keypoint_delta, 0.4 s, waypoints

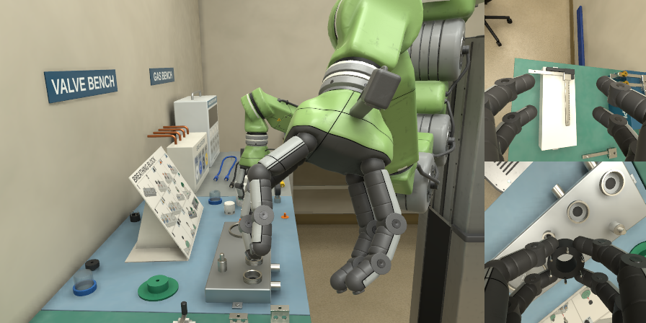R 23 354 961, -5 100 -7, -68 -9 -73, 13, tips 19 -14 146, 18 16 146, -18 17 146, -18 -16 146. L 45 154 275, -36 77 -53, -93 -36 11, 61, tips 18 39 146, 18 -38 147, -18 -38 147, -18 39 147. Base. Camera 1407, -1 25 97, 100 3 0

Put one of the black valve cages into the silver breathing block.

R495571469490500491508502510t500508497i500488495m500489496r500512495 L500500499505503500497499501t500500500i500500500m500500500r500499500 B500500500
